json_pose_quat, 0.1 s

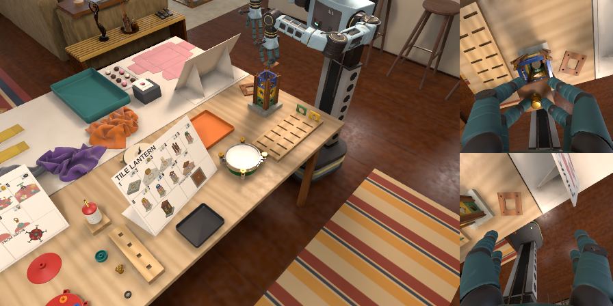R 387 -263 303, 0 0 -100, -27 -96 0, 112, tips 19 -66 131, 19 66 131, -19 66 131, -19 -66 131. L 491 27 291, 0 0 -100, -6 -100 0, 33, tips 19 25 131, 19 -25 131, -19 -14 129, -19 14 129. Base. Camera 1403 1185 1157, -35 -60 -72, -86 51 -1
{"right": {"position": [0.387, -0.263, 0.303], "rotation": [0.000, 0.990, -0.138, 0.002], "gripper": 0.112, "thumb": [0.019, -0.066, 0.131], "index": [0.019, 0.066, 0.131], "middle": [-0.019, 0.066, 0.131], "ring": [-0.019, -0.066, 0.131]}, "left": {"position": [0.491, 0.027, 0.291], "rotation": [0.001, -1.000, 0.028, 0.001], "gripper": 0.033, "thumb": [0.019, 0.025, 0.131], "index": [0.019, -0.025, 0.131], "middle": [-0.019, -0.014, 0.129], "ring": [-0.019, 0.014, 0.129]}, "base": [0.000, 0.000, 0.000]}

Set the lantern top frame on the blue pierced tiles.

{"right": {"position": [0.396, -0.251, 0.301], "rotation": [0.001, 0.990, -0.138, 0.002], "thumb": [0.019, -0.066, 0.132], "index": [0.019, 0.066, 0.132], "middle": [-0.019, 0.067, 0.132]}, "left": {"position": [0.494, 0.041, 0.291], "middle": [-0.019, 0.002, 0.121], "ring": [-0.019, -0.002, 0.121]}}
